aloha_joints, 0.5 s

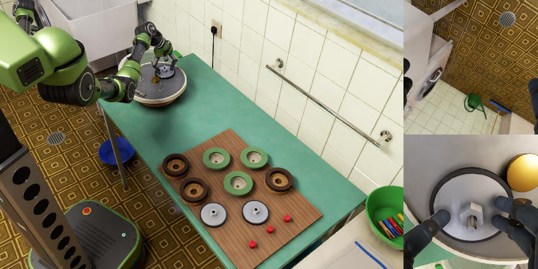R joints -20 43 62 -33 -81 -123, 731 -44 933, 2 2 -100, -79 61 -1, 46, tips 0 -32 146, 12 34 146, -12 30 147. L joints 41 36 77 -30 -114 -46, 532 686 953, 33 34 -88, -94 6 -33, 126, tips 0 75 145, 12 -74 147, -12 -74 147. Torso joints 614. Base. Camera -372 -949 1981, 58 36 -73, 53 -85 0
[0.715, 0.635, 1.336, -0.523, -1.985, -0.802, 1.00, 0.000, 0.075, 0.145, 0.012, -0.074, 0.147, -0.012, -0.074, 0.147, -0.351, 0.752, 1.074, -0.576, -1.410, -2.148, 0.37, 0.000, -0.032, 0.146, 0.012, 0.034, 0.146, -0.012, 0.030, 0.147, 0.614, 0.000, 0.000, 0.000]

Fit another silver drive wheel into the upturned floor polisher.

[0.715, 0.634, 1.339, -0.523, -1.987, -0.802, 1.00, 0.000, 0.075, 0.145, 0.012, -0.074, 0.147, -0.012, -0.074, 0.147, -0.318, 0.709, 1.295, -0.575, -1.566, -2.234, 0.32, 0.000, -0.030, 0.146, 0.012, 0.029, 0.147, -0.012, 0.028, 0.147, 0.614, 0.000, 0.000, 0.000]
